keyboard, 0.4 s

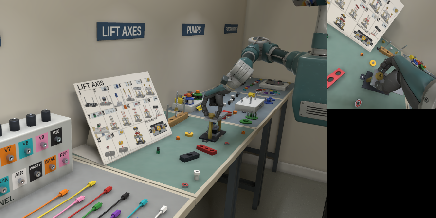R 225 387 1327, 0 100 0, -79 0 61, 32, tips 15 23 124, 24 70 125, 6 70 125, -10 39 64, -21 39 59. Base. Camera 504, 1 27 96, 100 -5 0

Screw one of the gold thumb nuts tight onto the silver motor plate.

> a1 r4 k1 q13 ring 0 1 1
